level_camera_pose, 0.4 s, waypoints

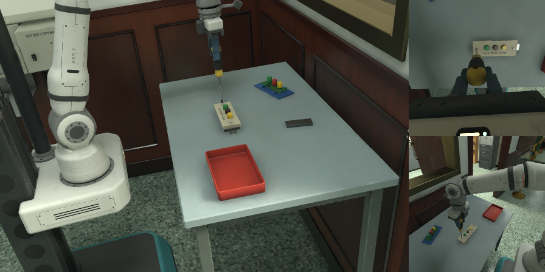R -20 450 1245, 1 100 0, 23 0 -97, 31. Base. Camera 1414, -6 51 86, 99 12 0
R495612561501600500523500403031 B500500500

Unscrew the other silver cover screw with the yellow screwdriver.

R495612562501600501453501412022
